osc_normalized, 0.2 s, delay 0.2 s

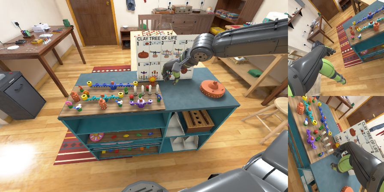R 486 -283 190, 5 -14 -99, 92 39 -1, 28, tips 15 26 124, 23 69 125, 6 69 126, -10 40 66, -22 40 59. L 376 399 263, 1 0 -100, -100 0 -1, 96, tips 15 12 123, 21 -106 124, 4 -106 125, -13 -107 122, -28 -104 102. Base. Camera 98 -24 534, 67 -21 -71, -30 -95 0

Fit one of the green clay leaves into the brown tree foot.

[0.159, 0.234, -0.154, -0.042, -0.026, 0.158, 0.40, 0.000, 0.000, 0.000, 0.000, 0.000, 0.000, 0.000, 0.000, 0.000, 0.000, 0.000, 0.000, 0.000, 0.000, 0.000, 0.005, 0.000, -0.001, 0.000, 0.000, 0.000, -1.00, 0.000, 0.000, 0.000, 0.000, 0.000, 0.000, 0.000, 0.000, 0.000, 0.000, 0.000, 0.000, 0.000, 0.000, 0.000, 0.000, 0.000, 0.000]
